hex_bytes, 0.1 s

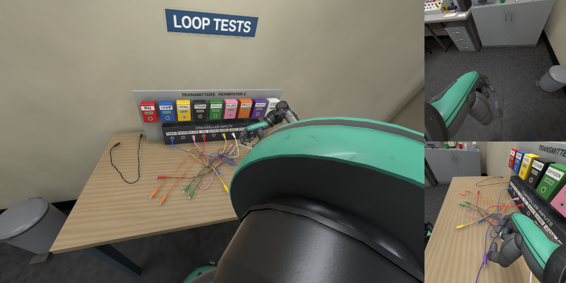R 199 433 492, -14 86 -49, -94 4 34, 12, tips 17 28 106, 18 66 107, 6 44 75, -10 40 66, -21 39 60. L -565 382 -174, -13 89 44, 79 -18 59, 9, tips 17 -30 107, 18 -65 107, 7 -43 74, -10 -40 66, -21 -39 59. Base. Head -52 37. Camera 557, 4 64 77, 100 -6 0

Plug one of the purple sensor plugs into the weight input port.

7FF7BB81E8717F773DE06800800800800800800800800800800800800800800800800800800800800800E63800800800800800800800800800800800800800800800800800800800800
